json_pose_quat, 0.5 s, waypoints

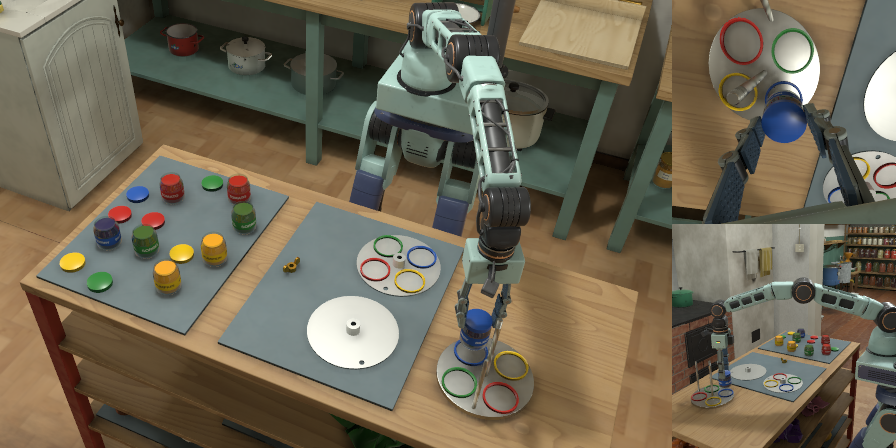R 636 324 927, 0 1 -100, 43 -91 -1, 53. Base. Camera 1588 412 1999, -68 -28 -68, -41 91 3
{"arm": {"position": [0.636, 0.324, 0.927], "rotation": [0.003, -0.976, -0.218, 0.002], "gripper": 0.053}, "base": [0.000, 0.000, 0.000]}

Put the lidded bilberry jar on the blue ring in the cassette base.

{"arm": {"position": [0.636, 0.324, 0.909], "rotation": [0.000, -0.980, -0.201, 0.002], "gripper": 0.040}, "base": [-0.001, 0.000, 0.000]}
